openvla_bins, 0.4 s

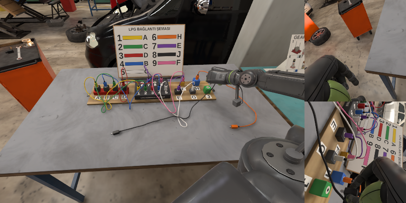R 311 -109 727, 22 -8 97, -96 -21 20, 2, tips 15 34 124, 17 58 126, 6 45 62, -10 43 56, -22 41 51. L -511 209 270, 12 61 78, 68 52 -51, 11, tips 15 -28 124, 15 -66 125, 6 -43 75, -10 -40 66, -22 -39 59. Base. Head -33 45. Camera 1376, 0 -70 -71

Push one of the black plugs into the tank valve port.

133 130 153 128 128 128 0 128 128 128 128 128 128 128 128 128 128 128 128 128 128 128 128 128 128 128 128 128 30 128 128 128 128 128 128 128 128 128 128 128 128 128 128 128 128 128 128 128 128
